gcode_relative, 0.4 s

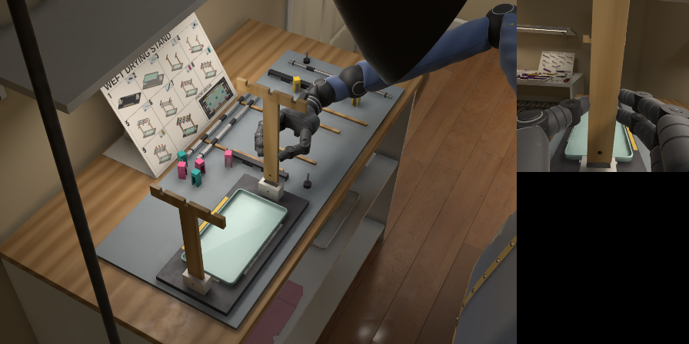R 706 -203 175, 12 99 -1, 99 -12 0, 34, tips 0 -28 175, 15 28 178, -15 28 177. Base. Camera 248 908 1318, 29 -64 -71, -91 -41 0

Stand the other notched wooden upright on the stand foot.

G91 G1 X-0.7 Y0.3 Z-3.9 A0.3 B-0.3 C0.0 S18.9
